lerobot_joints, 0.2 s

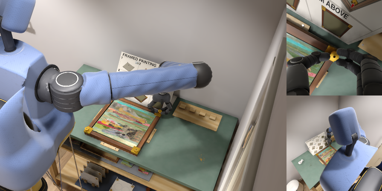R joints 90 51 -125 98 -55 -5 -161, 705 -420 51, 0 0 -100, 44 -90 0, 15, tips 0 -22 158, 15 15 160, -15 15 160. Torso joints 928. Base. Camera -650 -860 1571, 66 27 -70, 43 -90 5
{"j1.pos": 89.7, "j2.pos": 51.2, "j3.pos": -125.2, "j4.pos": 97.5, "j5.pos": -54.9, "j6.pos": -5.0, "j7.pos": -161.1, "grip.pos": 10, "thumb_x.pos": 0.0, "thumb_y.pos": -22.5, "thumb_z.pos": 158.4, "index_x.pos": 15.2, "index_y.pos": 15.5, "index_z.pos": 160.3, "middle_x.pos": -15.2, "middle_y.pos": 14.8, "middle_z.pos": 159.9, "t1.pos": 928.2, "forward.pos": 0.0, "left.pos": 0.0, "turn_left.pos": 0.0}

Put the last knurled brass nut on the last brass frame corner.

{"j1.pos": 89.6, "j2.pos": 51.2, "j3.pos": -125.2, "j4.pos": 97.5, "j5.pos": -54.8, "j6.pos": -5.1, "j7.pos": -161.2, "grip.pos": 0, "thumb_x.pos": 0.0, "thumb_y.pos": -20.2, "thumb_z.pos": 157.4, "index_x.pos": 15.2, "index_y.pos": 12.4, "index_z.pos": 158.8, "middle_x.pos": -15.2, "middle_y.pos": 12.2, "middle_z.pos": 158.5, "t1.pos": 928.2, "forward.pos": 0.0, "left.pos": 0.0, "turn_left.pos": 0.0}
